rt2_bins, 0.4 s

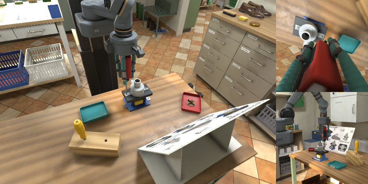R 497 3 199, 0 0 -100, 88 -48 0, 47. Base. Camera 1006 -186 637, -64 32 -70, 43 90 2

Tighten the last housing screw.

0 124 129 148 129 129 128 180 128 128 128
